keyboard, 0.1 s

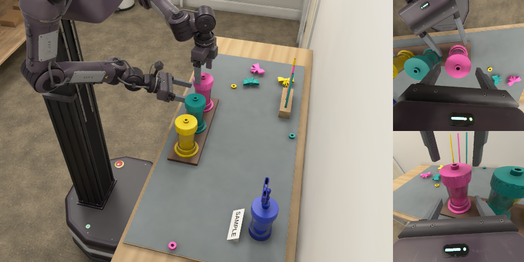R -20 932 1128, 93 36 9, 10 0 -100, 79. L 30 848 1135, 0 100 0, 42 0 91, 86. Base. Camera 1823, 0 71 71, 100 -1 0

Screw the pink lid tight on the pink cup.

R> d4 f2 L> f4
